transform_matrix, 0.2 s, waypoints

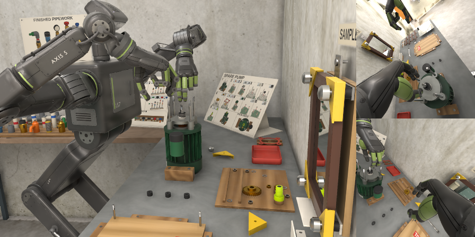R 373 -283 344, 1 25 -97, 81 56 15, 43, tips 15 18 124, 24 75 125, 6 76 126, -10 40 66, -22 40 60. L 333 5 278, 0 0 -100, -37 93 0, 30, tips 15 -24 125, 24 -70 125, 6 -69 125, -10 -40 65, -21 -39 59. Base. Camera 723 -1034 487, -36 90 -25, 93 36 -5
right matrix: -0.580 0.815 0.010 0.373 0.790 0.559 0.253 -0.283 0.201 0.155 -0.967 0.344; gripper: 0.043; thumb: 0.015 0.018 0.124; index: 0.024 0.075 0.125; middle: 0.006 0.076 0.126; ring: -0.010 0.040 0.066; little: -0.022 0.040 0.060
left matrix: -0.929 -0.370 0.000 0.333 -0.370 0.929 0.005 0.005 -0.002 0.005 -1.000 0.278; gripper: 0.030; thumb: 0.015 -0.024 0.125; index: 0.024 -0.070 0.125; middle: 0.006 -0.069 0.125; ring: -0.010 -0.040 0.065; little: -0.021 -0.039 0.059
base: 0.000 0.000 0.000

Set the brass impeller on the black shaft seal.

right matrix: -0.580 0.815 0.011 0.373 0.790 0.559 0.252 -0.283 0.199 0.154 -0.968 0.345; gripper: 0.042
left matrix: -0.929 -0.369 -0.002 0.333 -0.369 0.929 0.007 0.005 -0.001 0.007 -1.000 0.298; index: 0.023 -0.070 0.126; middle: 0.006 -0.070 0.125; ring: -0.010 -0.040 0.066
